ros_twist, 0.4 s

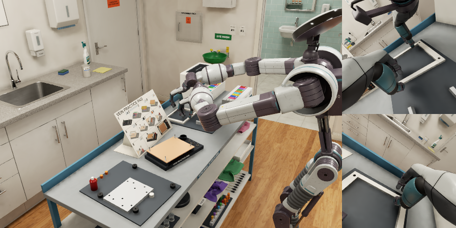R 973 -189 52, 0 1 -100, 100 -1 0, 27, tips 22 34 153, 30 81 155, 6 82 155. L 822 -72 56, 0 0 -100, -100 0 0, 27, tips 22 -34 153, 34 -81 154, 9 -82 154. Base. Camera -117 1633 1023, 48 -76 -44, -85 -52 -3

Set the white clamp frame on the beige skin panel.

right_twist: {linear: {x: -0.001, y: -0.001, z: 0.000}, angular: {x: 0.00, y: 0.00, z: 0.00}}
right_gripper: {position: 0.027}
right_thumb: {thumb_x: 0.000, thumb_y: 0.000, thumb_z: 0.000}
right_index: {index_x: 0.000, index_y: 0.000, index_z: 0.000}
right_middle: {middle_x: 0.000, middle_y: 0.000, middle_z: 0.000}
left_twist: {linear: {x: 0.000, y: 0.001, z: -0.002}, angular: {x: 0.00, y: 0.00, z: 0.00}}
left_gripper: {position: 0.027}
left_thumb: {thumb_x: 0.000, thumb_y: 0.000, thumb_z: 0.000}
left_index: {index_x: 0.000, index_y: 0.000, index_z: 0.000}
left_middle: {middle_x: 0.000, middle_y: 0.000, middle_z: 0.000}
cmd_vel: {linear: {x: 0.000, y: 0.000}, angular: {z: 0.000}}
